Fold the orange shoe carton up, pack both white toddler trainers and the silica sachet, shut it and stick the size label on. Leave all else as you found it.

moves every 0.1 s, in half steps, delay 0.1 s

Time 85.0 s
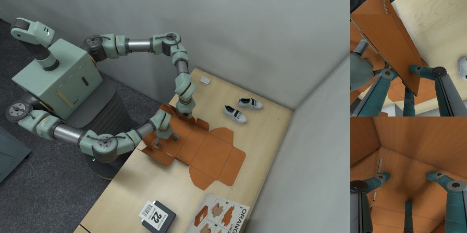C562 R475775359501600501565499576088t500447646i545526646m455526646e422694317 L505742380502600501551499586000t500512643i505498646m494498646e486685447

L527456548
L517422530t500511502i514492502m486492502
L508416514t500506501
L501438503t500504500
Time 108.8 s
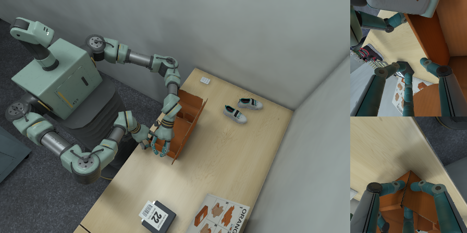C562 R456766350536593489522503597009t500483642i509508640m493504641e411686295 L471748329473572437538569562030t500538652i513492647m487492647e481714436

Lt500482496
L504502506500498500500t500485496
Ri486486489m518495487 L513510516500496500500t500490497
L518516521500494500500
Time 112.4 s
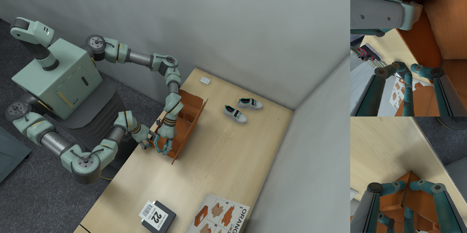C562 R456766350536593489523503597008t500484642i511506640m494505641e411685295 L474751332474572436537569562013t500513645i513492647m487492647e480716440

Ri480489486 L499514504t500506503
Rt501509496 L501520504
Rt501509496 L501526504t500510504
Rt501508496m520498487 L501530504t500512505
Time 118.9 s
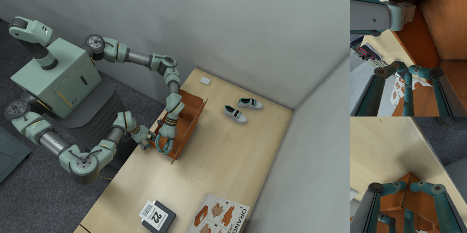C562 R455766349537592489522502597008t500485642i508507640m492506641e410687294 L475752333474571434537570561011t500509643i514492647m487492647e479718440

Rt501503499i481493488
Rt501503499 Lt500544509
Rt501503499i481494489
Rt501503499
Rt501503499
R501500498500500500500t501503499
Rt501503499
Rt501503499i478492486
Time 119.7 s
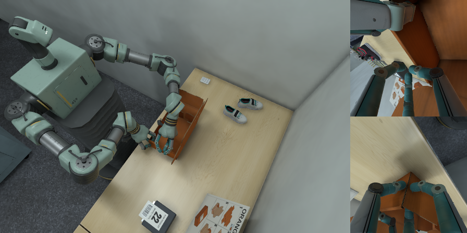C562 R455766349537592489523503597008t500485642i508507640m492506641e410686294 L475752333474571435537570561011t500509643i514492647m487492647e479717440

Rt501503498
R501500498500500500500t501503498i478493486
Rt501503498i480494487m524495483
Rt501503498
Rt501503498i479494486
R501500498500500500500t501503498
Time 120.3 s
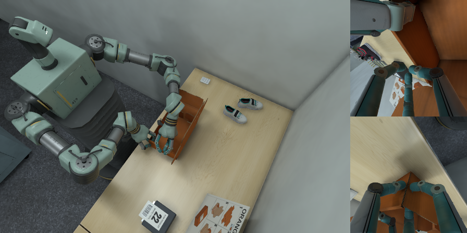C562 R455766349536593490522502597008t500485642i508507640m492506641e411686294 L475752333474571435537570561011t500509643i514492647m487492647e479717440

Rt501503499
Rt501503499m524494483
Rt501503499
Rt501503499i480492486m523493484
Rt501501499i489497494m511497493 L496536501
Rt500500499i500501500m500500501 L491520490
Rt500498500i501501500m499501500 L483490481
Rt500497500i503502500m498502500 L481460476
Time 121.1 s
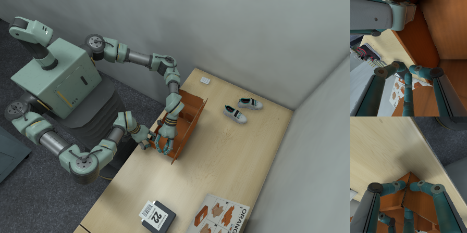C562 R455766349536593489522502597009t500484642i509507640m491506642e411686294 L475751332474572435537569562014t500514645i514492647m487492647e480716439

Rt500496501i504502501m497502500 L495442502506502500500
Rt500494502i508504503m490506502 L520438545515502495500i501499500m498499500
Rt500493503i511505505m486506504 L543440592523500489500t500521498i509495500m491495500
Rt500494503i510505504m485506504 L554446620531500486500t500509496i516491500m484491500
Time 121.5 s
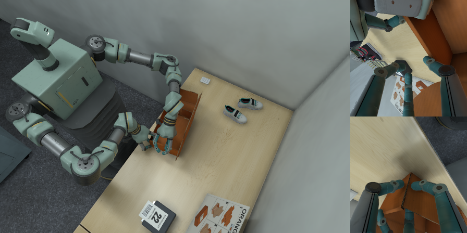C562 R456766349536593490522502597018t500480643i512509641m488509642e411686295 L475745332474574438538566564038t500549653i514492647m486492647e482710438

Rt500495502i508503503m492503503 L549458635531498484500t500498496i522488500m478488500
L538462642528496481500t500494496i523487500m477487500
Rt500498501 L526464646525494479500t500493498
Ri502501501 L519464647523494478500
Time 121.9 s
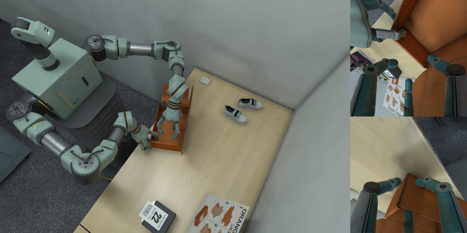C562 R455766349536593489522503597039t500473646i523514646m475514646e411686295 L484737354482585451542551575071t500553648i533481647m467481647e485697452

Rt500499500 L514464648523494478500
Rt500499500 L514464648523494478500t500499499
L514464648523494478500
L514464648523492478500
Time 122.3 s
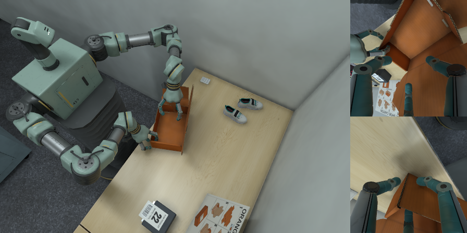C562 R456766349536593489522502597041t500472646i524514646m475514646e411686295 L488732379495592462545536582082t500550647i542476647m458476647e481688470

L523474647518494481500
L534490646513496488500
L545506644
L552516643
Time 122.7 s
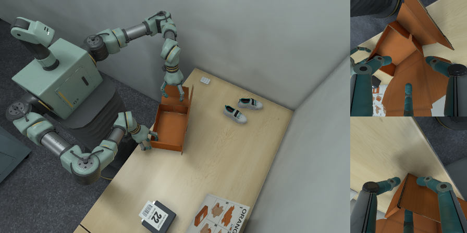C562 R455766349536593489522502597041t500471646i525514646m475514646e411686294 L493728407507596472545522586082t500549646i543476647m457475647e470683493

R496470499 L544516614
R491428497 L524508568
R487384495
R485360495500502500500t500499500i501501500m499501500
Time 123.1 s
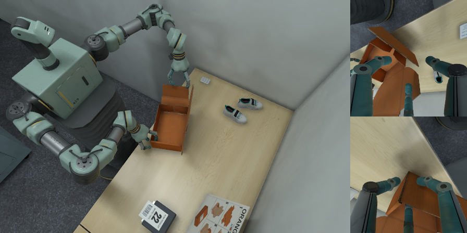C562 R455762349536593489522503597041t500471646i525514646m475514646e410682294 L500731424507596473545521587082t500549646i543476647m457475647e463684502

R511382504505516510500t500493500i507504500m493504500 L498498499
R549430518515538529500t500493500 L498498499
R581474529525554543500
R592496534530560547500
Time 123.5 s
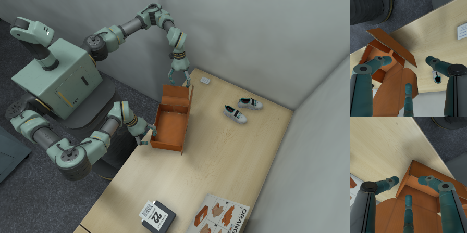C562 R458743350526596489534501594053t500465647i530518647m470517647e412665299 L500730425508596473545521587082t500549646i543476647m457475647e463683503

R587502530528558544500
R558502521521542531500
R530498511
hold
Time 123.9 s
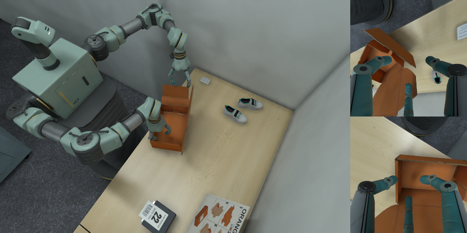C562 R471744355502600499559500581056t500464646i531518647m469518647e418668309 L501731425507596473545521587082t500549646i543476647m457475647e463684502

R498496499
hold
R497498501500500500500
hold
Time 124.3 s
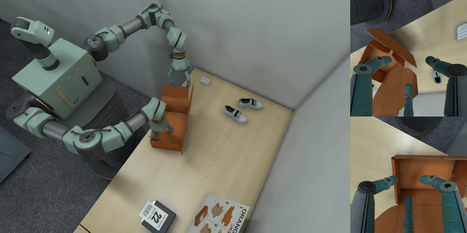C562 R472743355500600501562499578056t500464646i531518647m469518647e419668310 L500730425508596473545521587082t500549646i543476647m457475647e463683502

hold
R496498499
hold
hold
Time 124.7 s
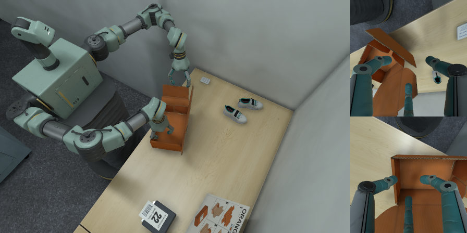C562 R472744355500600501562500578056t500464646i531518647m469518647e419668310 L500731425508596473545521587082t500549646i543476647m457475647e463683502

R494496498 L496496499
R492496497 L496496499
R492496497
hold
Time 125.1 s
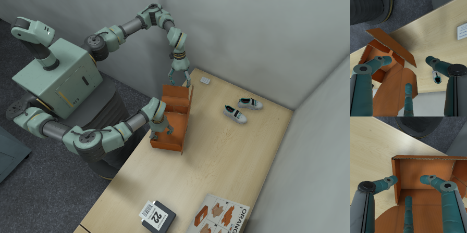C562 R471743355500600501562500579056t500464646i531518647m469518647e419668310 L500731425508596473545521587082t500549646i543476647m457475647e463683502

hold
hold
R513512528500472500500 L462506522500486500500
R530530553500448500500 L426518545500472500500
R532558563500442500500 L398526565500462500500
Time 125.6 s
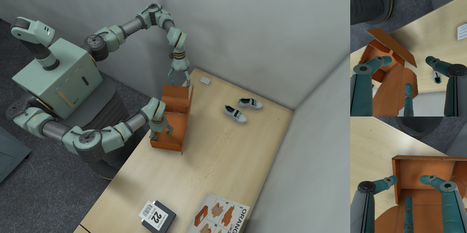C562 R472744356500600500560500580056t500464646i531518647m469518647e419669310 L499731425508596473544521587082t500549646i543476647m457475647e462683503

R525580549499454497500 L392530569498460499500
R511600528501474498500 L399532561500464500500
R503612510 L412538549500468500500
R500606500 L441550527
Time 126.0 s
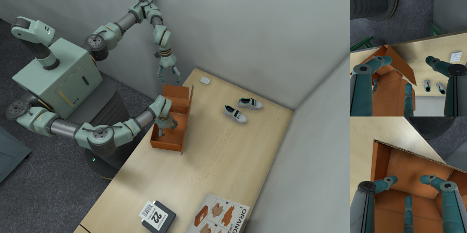C562 R477756365500600500534500594056t500464646i531518647m469518647e424682320 L483736437514596475524521595082t500549646i543476647m457475647e447681516

R498592499 L467562509
R497572501 L486576493499496502500
R497554501 L493582485
R498532499 L493560485500500500500
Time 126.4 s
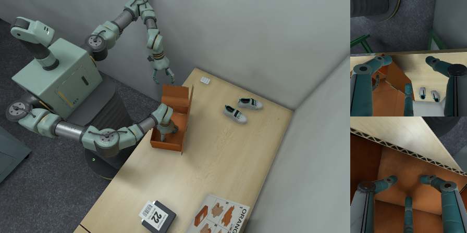C562 R477774365500600501533499594056t500464646i531518647m469518647e424696323 L476748440516596477515521597082t500549646i543476647m457475647e444681518

L495532490
hold
R496516499t500502500i497499500m503498500
Rt500505499i493496499m507496499 L501498498
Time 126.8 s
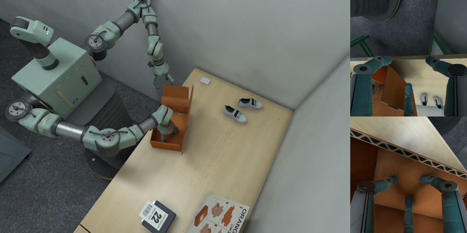C562 R477775365500600501533499594056t500464646i532518646m469518646e424696323 L475754438516596477515521597082t500549646i543476647m457475647e446682517

Rt500506499i491495498m508495498
hold
Ri494497499
Ri499500501m501500501 L502498501
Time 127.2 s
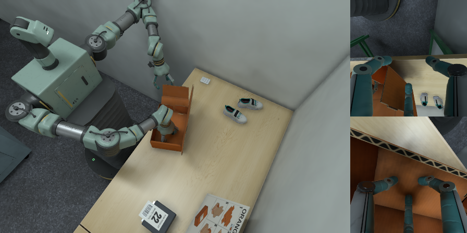C562 R477775365500600500533500594044t500467645i525514644m475514644e424696323 L475754438516596477515521597082t500549646i543476647m457475647e446682517

Rt500501501i502501501m498501501 L502498501
Rt500500501i503502501m496502501
Ri504503502m495503502
Rt500499501i505503502
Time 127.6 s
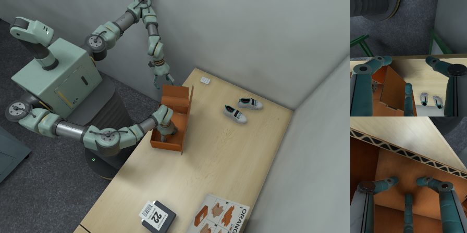C562 R477775365500600499534501594044t500466645i524514644m475514644e424696323 L475754438516596477515521597082t500549646i543476647m457475647e446682517

Rm495503502
hold
R496490501t500499501i506504502
R496450499503498499500m494504502
R496410492503496499500t500504500i499500500m501500500
R496376482503492499500t500509498i491495497m509495497
R493376466500486500500t500510498i488493496m513493496
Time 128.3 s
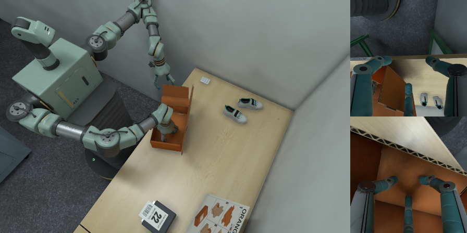C562 R478767364500600500532500595048t500467646i528516646m472516646e424688320 L476755438516596477515521597082t500549646i543476647m457475647e446682517

R493390449500482500500t500502501i499499501m501499501
R494418423500478500500t500500501i500500501m500500501
R492450399500478500500t500497502i505503503m494503503
R491488403500482500500t500501500i499499500m502499500 L499498497
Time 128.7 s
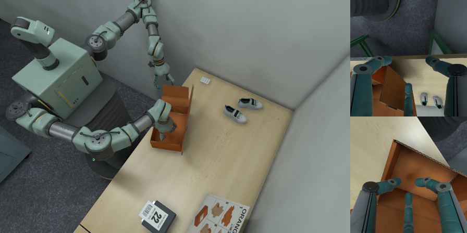C562 R477751357501600500524499597036t500473645i522513645m478512645e422680313 L475754438516596477515521597082t500549646i543476647m457475647e446682517

R491524437t500501501i500500502m500500502
R493552472t500502499i497498499m503498499
R496564494t500507498i491495497m509495497
R498556499t500501500i498499500m502499500
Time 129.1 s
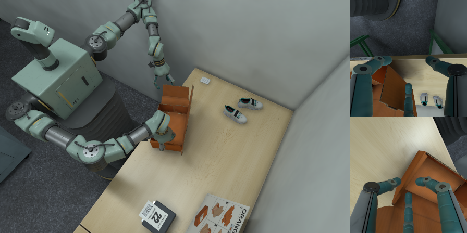C562 R476753345500600501516499599036t500473646i522513646m478512646e418683305 L476754438516596477515521597082t500549646i543476647m457475647e446682517

R497534501500500500500t500504499i495497498m506497498
Rt500497502i505503503m495503503
Rm495503502
Rt500502501i500500502m500500502
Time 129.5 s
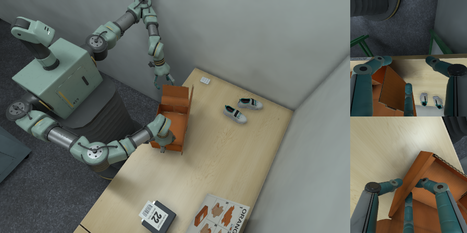C562 R476760345500600501516499599026t500477645i517510645m483510645e418688306 L476754438516596477515521597082t500549646i543476647m457475647e446682517

Ri497498500
Rt500505500i495497500
Rt500504500i496497500m505497500
Rt500504500i496498500m504497500
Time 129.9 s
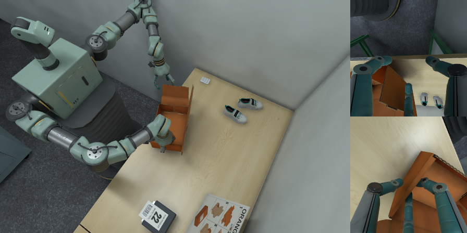C562 R476760345500600501516499599025t500479646i517510647m483510647e418688306 L476754438516596477515521597082t500549646i543476647m457475647e446682517

Rt500504500i495497500m505497500
Rt500504501i495497500m505497500
Rt500504501i495497500m505497500
Ri495497499m501499499
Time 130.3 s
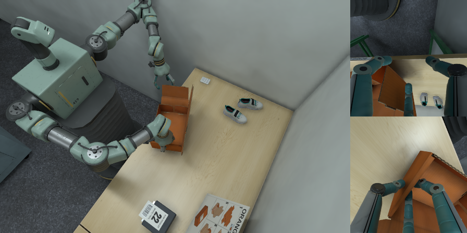C562 R476760345500600501516499599015t500484647i513508647m487508647e418688306 L476754438516596477515521597082t500549646i543476647m457475647e446682517

Rt500500499i494496499
Ri494496499
Ri494496499
Rt500507498i496497497m505497498
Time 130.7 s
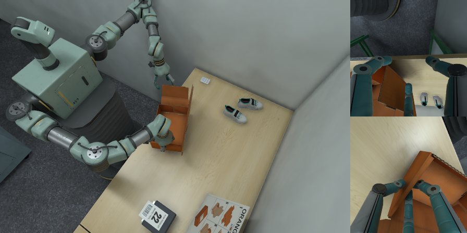C562 R476760345500600501516499599013t500483647i510506648m488507647e418688306 L476754438516596477515521597082t500549646i543476647m457475647e446682517

Rt500512495i491494493m511494494
Rt500517493i486490490m516491491
Ri487489490
Rm510490493
